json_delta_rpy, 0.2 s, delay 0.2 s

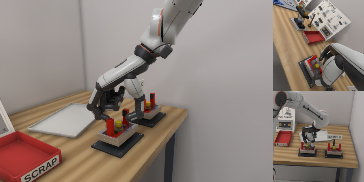R 559 -103 62, -2 -1 -100, 76 65 -3, 24, tips 23 35 155, 24 99 156, 9 62 104, -14 58 92, -30 56 83. Camera 203 238 299, 62 -73 -28, -76 -65 0

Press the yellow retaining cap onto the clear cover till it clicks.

{"arm": {"position": {"x": -0.1, "y": -0.5, "z": 2.3}}}
